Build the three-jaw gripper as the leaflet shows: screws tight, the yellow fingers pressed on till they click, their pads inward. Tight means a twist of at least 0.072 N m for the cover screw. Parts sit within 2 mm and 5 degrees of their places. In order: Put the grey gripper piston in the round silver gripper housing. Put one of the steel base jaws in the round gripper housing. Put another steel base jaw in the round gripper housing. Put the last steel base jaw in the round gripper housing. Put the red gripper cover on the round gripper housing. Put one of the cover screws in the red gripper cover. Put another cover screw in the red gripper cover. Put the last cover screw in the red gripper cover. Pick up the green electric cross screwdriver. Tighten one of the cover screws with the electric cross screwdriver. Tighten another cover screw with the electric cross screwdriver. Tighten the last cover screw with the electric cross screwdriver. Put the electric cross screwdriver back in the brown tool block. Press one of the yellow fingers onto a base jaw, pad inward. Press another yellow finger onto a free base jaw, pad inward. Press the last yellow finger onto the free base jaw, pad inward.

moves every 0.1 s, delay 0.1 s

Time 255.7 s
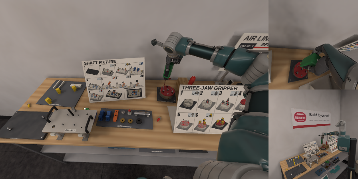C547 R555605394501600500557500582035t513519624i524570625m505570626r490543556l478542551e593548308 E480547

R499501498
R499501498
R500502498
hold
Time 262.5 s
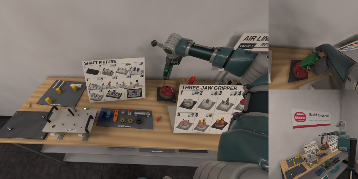C547 R555606394500600500557500582035t517519624i525570625m507570626r490543556l478542551e593549308 E480547

hold
hold
hold
hold
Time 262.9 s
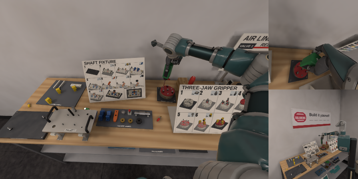C547 R555606394500600500557500582035t516520624i525570625m507570626r490543556l478542551e593549308 E480547

hold
hold
hold
hold
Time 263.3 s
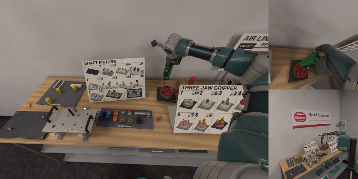C547 R555606394500600500557500582035t516520624i525570625m507570626r490543556l478542551e593549308 E480547

hold
hold
hold
R499502498
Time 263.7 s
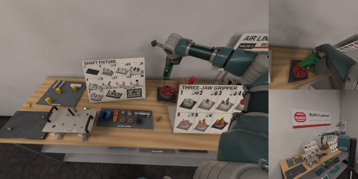C547 R555606394500600500557500582035t516520624i525570625m507570626r490543556l478542551e593549308 E480547

hold
hold
R500503498
hold
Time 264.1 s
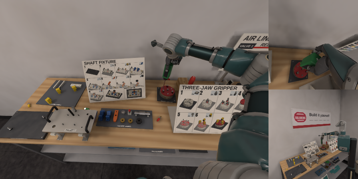C547 R554606394500600500557500582035t516520624i525570625m507570626r490543556l478542551e593549308 E480547

hold
hold
hold
hold
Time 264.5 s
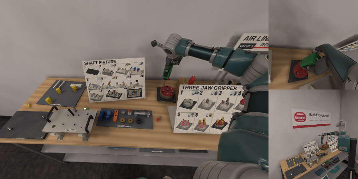C547 R555606394500600500557500582035t516520624i525570625m507570626r490543556l478542551e593549309 E480547

hold
hold
hold
Rt507540486
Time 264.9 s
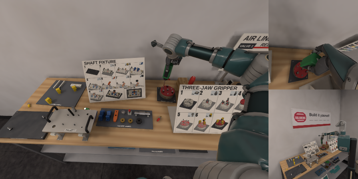C547 R555606394501600500557500582035t513520624i525570625m507571626r490543556l478542551e593549308 E480547

hold
hold
R500502498500501500500t509540485
hold
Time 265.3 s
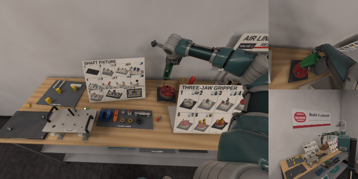C547 R555606394500600500557500582035t511520624i525569625m507571626r490543556l478542551e593549308 E480547

hold
Rt512540485i496481494m498478491
hold
Rt515540485
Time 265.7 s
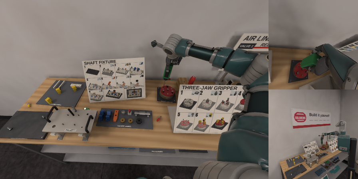C547 R555606394500600500557500582035t510520624i525569625m508572626r490543556l478542551e593549308 E480547

hold
hold
Rt516540485
Rt517541484
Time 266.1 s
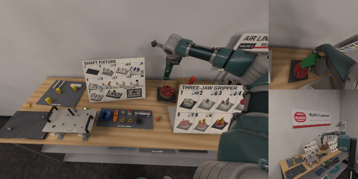C547 R555606394500600500556500583035t510520624i524569625m508572626r490543556l478542551e593549308 E480547

hold
hold
R500501498t517541484
R499500498
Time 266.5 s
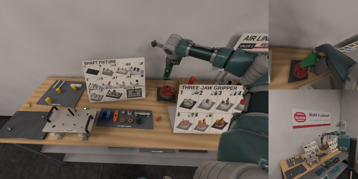C547 R555606394500600500556500583035t512520624i524569625m508571626r490543556l478542551e593549308 E480547

R499500498500498500500
R499500498500494499500
R499499498500493499500
R499499498500493500500
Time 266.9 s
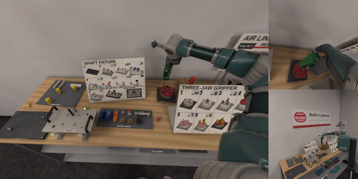C547 R555606394501600499551500586035t520520624i524570625m507569625r490543556l478542551e594549307 E480547

Rt506540484i497478493m498482492
R499498498501499500500t503540485
R499496498
R500495498t501540485m500484494
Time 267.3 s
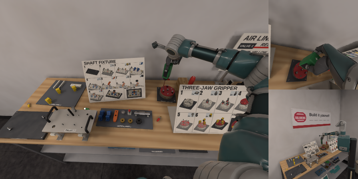C547 R554606394501600500546500589035t523520624i522571625m505568625r490543556l478542551e595550306 E480547

R500493498
R499492498t500540485i499479493
R499492499e498494501
Rt499540485e498494501
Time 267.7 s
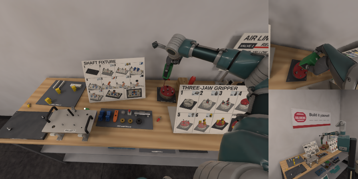C547 R555606393501600500546500589035t523520624i522571625m505568625r490543556l478542551e595549305 E480547

hold
Rt497540485m500483493
hold
hold
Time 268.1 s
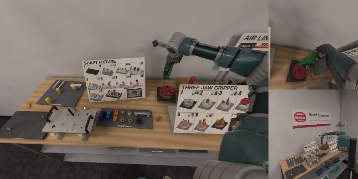C547 R555604394501600500547499589035t521520624i522571625m505569626r490543556l478542551e595548306 E480547

Rt498540485
R499499497
R499499498
Rt499539485i500479493
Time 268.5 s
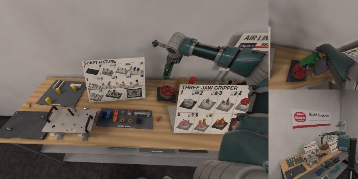C547 R555604394501600500546500589035t518520624i522571625m505569626r490543556l478542551e595548306 E480547

hold
hold
R499497498500503500500
R499497498500505500500
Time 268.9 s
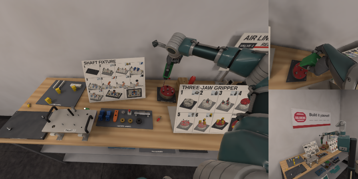C547 R555604394501600500548500588035t515520624i524570625m505570626r490543556l478542551e595548306 E480547

R499496498500504500500
R499495498
R499492498
R499491498i497481494m500480492
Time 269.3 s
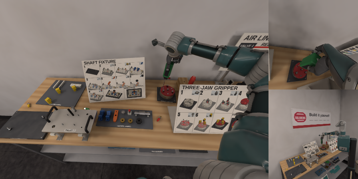C547 R554603394501600500551500586035t515520624i524570625m506570626r490543556l478542551e594547306 E480547

R500487498
R500483497
R502480492500502500500
R505482484500504500500
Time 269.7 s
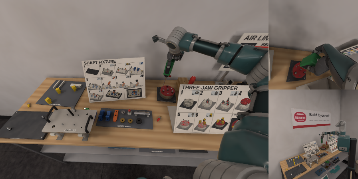C547 R555598393501600500551500586035t515520624i523570625m506570626r490543556l478542551e595546306 E480547

R510488472500506500500
R513496464500508499500
R512505469500507499500
R507512480499505500500
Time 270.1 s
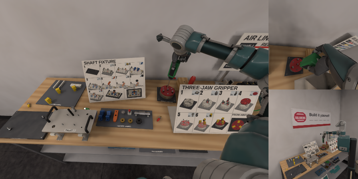C547 R559595382501600500559499581035t515520624i523570625m506570626r490543556l478542551e600547300 E480547

R502515490
R499514496
R499510498
R499506498
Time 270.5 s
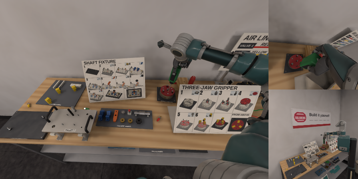C547 R561601379501600499562500579035t515520624i523570625m506570626r490543556l478542551e602549298 E480547

R500503498
hold
hold
hold
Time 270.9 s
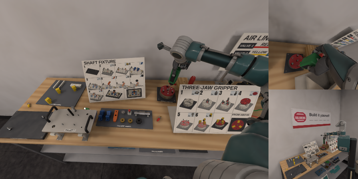C547 R561603379501600499561500579035t515520624i523570625m506570626r490543556l478542551e602550298 E480547

hold
R499497498
R499496498
hold
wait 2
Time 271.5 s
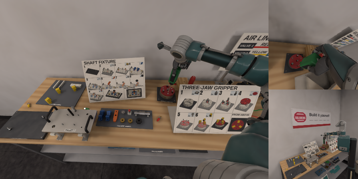C547 R561602379501600499561500579035t515520624i523570625m506570626r490543556l478542551e603550298 E480547

R499500499501502500500
R498501499501503500500
R498501498500503499500
Rt504540486m499480491
R499499498500502500500
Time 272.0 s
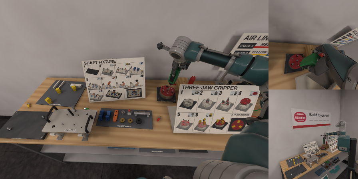C547 R560603379502600500564499577035t515520624i523570625m506570626r490543556l478542551e602550299 E480547

hold
Re499498501
hold
R499498499
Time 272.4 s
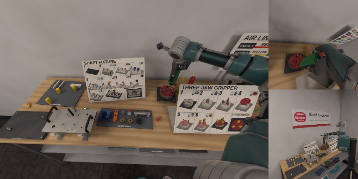C547 R560604379502600499565499576036t515519624i523570625m506570626r490543556l478542551e601550299 E480547

hold
hold
R499499498
R499500498
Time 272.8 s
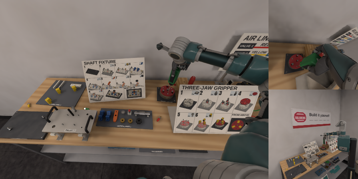C547 R560604379501600499565499576036t515519624i523570625m506570626r490543556l478542551e601550299 E480547

R499500498
R499500498
R499500498
R500501498
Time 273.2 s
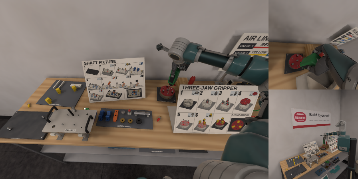C547 R560605379501600500565499576036t515519624i523570625m506570626r490543556l478542551e601550299 E480547

R500501498
R499501498
R499501498
R499502499
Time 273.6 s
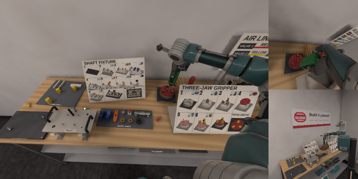C547 R560605379501600500565499576035t515519624i523570625m506570625r490543556l478542551e602550299 E480547

hold
hold
hold
hold
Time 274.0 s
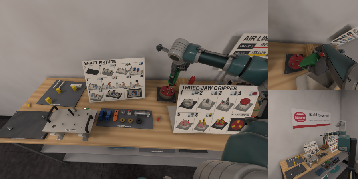C547 R560606379501600500565499576035t515519624i523570625m506570625r490543556l478542551e601550300 E480547

hold
hold
Rt505540485
hold
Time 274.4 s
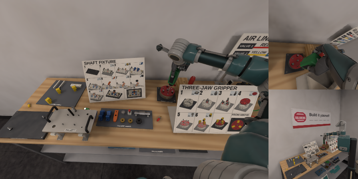C547 R560606379501600500565499576035t515519624i523570625m506570625r490543556l478542551e601550300 E480547

hold
hold
hold
R500502498
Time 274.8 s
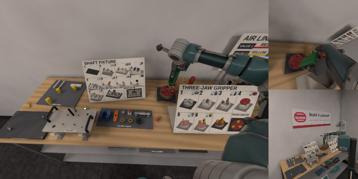C547 R560606379501600500565499576035t515519624i523570625m506570625r490543556l478542551e601550300 E480547

hold
hold
hold
hold
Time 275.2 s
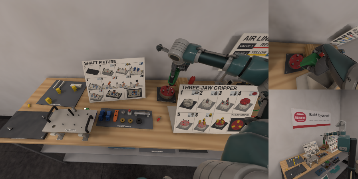C547 R560606379501600500565499576035t515519624i523570625m506570625r490543556l478542551e601550300 E480547

hold
hold
hold
hold
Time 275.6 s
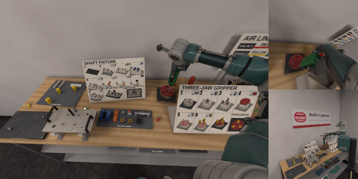C547 R560606379501600500565499576035t515519624i523570625m506570625r490543556l478542551e601550300 E480547

hold
hold
hold
R500502497
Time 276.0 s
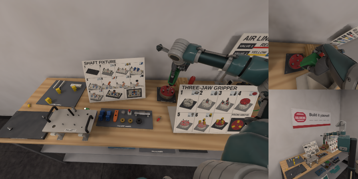C547 R560606379501600500565499576035t515519624i523570625m506570625r490543556l478542551e601550300 E480547

hold
R500502498
hold
hold
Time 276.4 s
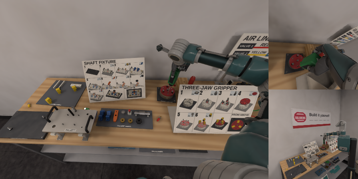C547 R561606379501600500565499576035t515519624i523570625m506570625r490543556l478542551e602550300 E480547

hold
hold
hold
hold
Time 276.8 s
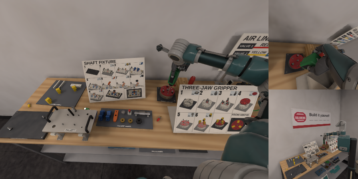C547 R561606379501600500565499576035t515519624i523570625m506570625r490543556l478542551e602550300 E480547

R499502498
hold
hold
hold
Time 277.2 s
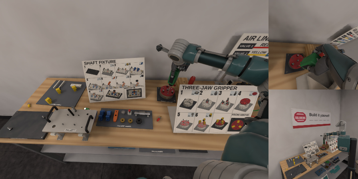C547 R560606379501600500565499576035t515519624i523570625m506570625r490543556l478542551e601550300 E480547

hold
hold
R500502498
hold
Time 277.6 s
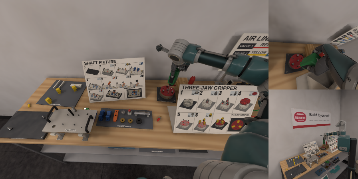C547 R560606379501600500565499576035t515519624i523570625m506570625r490543556l478542551e601550300 E480547

hold
hold
hold
hold
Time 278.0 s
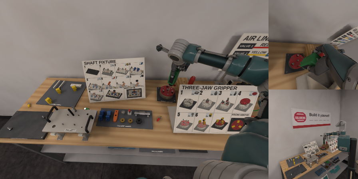C547 R560606379501600500565499576035t515519624i523570625m506570625r490543556l478542551e601550300 E480547

R500503498
hold
hold
hold
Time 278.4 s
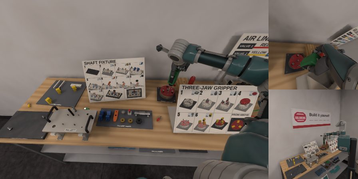C547 R560606379501600500565499576035t515519624i523570625m506570625r490543556l478542551e601550300 E480547

hold
hold
hold
Rt503540486i499481495
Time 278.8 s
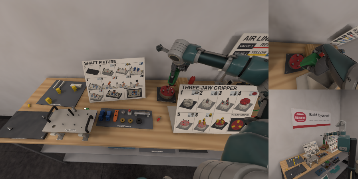C547 R560606379501600500565499576035t515519624i523570625m506570625r490543556l478542551e601550300 E480547

hold
hold
hold
hold
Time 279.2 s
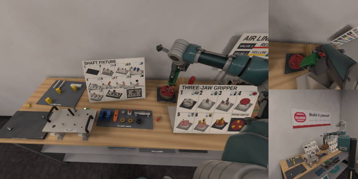C547 R560606379501600500565499576035t515519624i525570625m507570625r490543556l478542551e601550300 E480547

hold
hold
hold
hold
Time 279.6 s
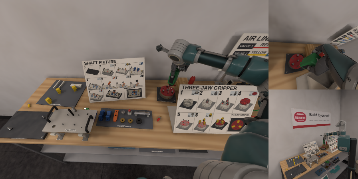C547 R560606379501600500565499576035t515519624i525570625m507570625r490543556l478542551e601550300 E480547

R500503497
hold
hold
hold
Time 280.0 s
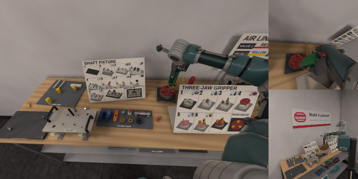C547 R560606379501600500565499576035t515519624i525570625m507570625r490543556l478542551e602550300 E480547

Rt505540485
hold
hold
hold
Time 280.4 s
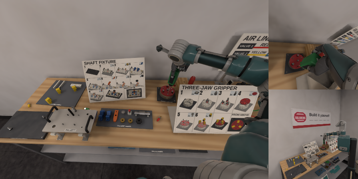C547 R560606379501600500565499576035t515519624i525570625m507570625r490543556l478542551e602550300 E480547

hold
hold
hold
hold
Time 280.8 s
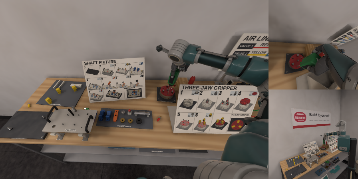C547 R560606379501600500565499576035t515519624i525570625m507570625r490543556l478542551e602550300 E480547

R500503498
hold
hold
Rt507540485i497482494
